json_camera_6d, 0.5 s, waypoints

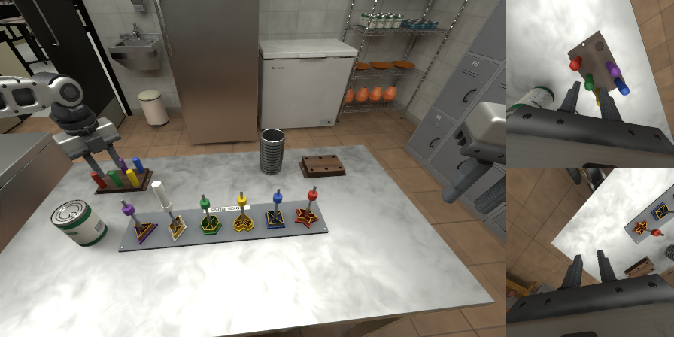R 300 40 282, 0 73 68, -90 -30 32, 28. L -384 -2 542, 0 73 68, 64 -53 56, 35. Base. Head 3 43. Camera 453, 0 -73 -68
{"right": {"position": [0.300, 0.040, 0.282], "rotation": [-0.437, 0.615, -0.657, -0.900, -0.300, 0.317], "gripper": 0.028}, "left": {"position": [-0.384, -0.002, 0.542], "rotation": [-0.772, -0.434, 0.464, 0.635, -0.528, 0.563], "gripper": 0.035}, "base": [0.000, 0.000, 0.000], "head": [0.051, 0.749]}

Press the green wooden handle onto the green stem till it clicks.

{"right": {"position": [0.300, 0.040, 0.282], "rotation": [-0.437, 0.615, -0.657, -0.900, -0.300, 0.318], "gripper": 0.028}, "left": {"position": [-0.384, 0.021, 0.563], "rotation": [-0.773, -0.432, 0.465, 0.634, -0.526, 0.566], "gripper": 0.035}, "base": [0.000, 0.000, 0.000], "head": [0.051, 0.749]}
